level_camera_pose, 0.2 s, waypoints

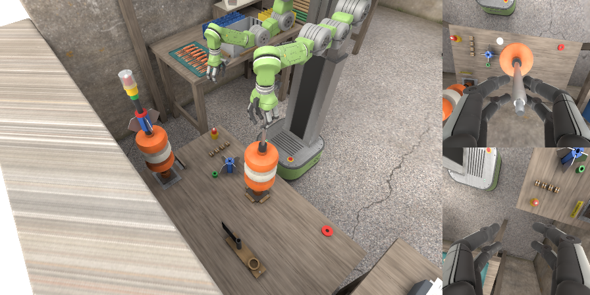R -72 847 1215, -1 100 0, -54 0 -84, 54, tips 18 -35 146, 18 35 147, -18 34 147, -18 -35 146. L 116 676 677, 1 100 0, 69 -1 -72, 21, tips 18 18 146, 18 -18 146, -18 -17 146, -18 17 146. Base. Camera 1235, -4 77 64, 100 6 0
R482712554499600500446500416054t500500500i500500500m500500500r500500500 L529669419501600500569499428021t500500500i500500500m500500500r500500500 B500500500

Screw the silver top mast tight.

L531669418501600500595499468021m500499500
